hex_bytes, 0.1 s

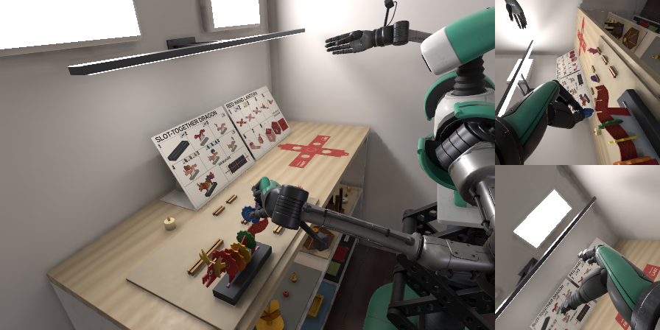R 313 88 1171, -99 14 -8, -7 2 100, 96, tips 15 -12 123, 21 106 124, 4 106 125, -13 107 122, -28 104 102. L -19 413 594, -62 65 43, -45 14 -88, 0, tips 15 -38 125, 17 -52 126, 6 -45 64, -10 -41 58, -22 -42 52. Base. Camera 580, -4 43 90, 100 10 0

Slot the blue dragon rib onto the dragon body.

80080080080080080000080080080080080080080080080080080080080080080081780281582C807824FFF8008008008008008008008008007F77ED7F7800800800800800800
